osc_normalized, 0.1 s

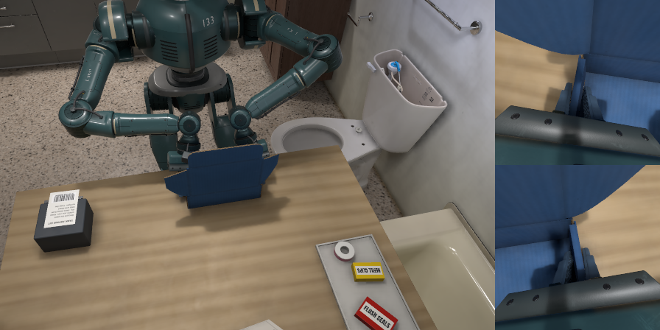R 485 -83 26, 50 -19 -85, 0 -98 22, 21. L 489 137 26, 50 18 -85, -4 -97 -23, 22. Base. Camera 1167 -98 924, -63 19 -75, 24 97 4

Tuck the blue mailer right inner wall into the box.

[0.000, 0.000, 0.000, 0.000, 0.000, 0.000, 0.68, 0.000, 0.000, 0.000, 0.000, 0.000, 0.000, 0.66, 0.000, 0.000, 0.000]
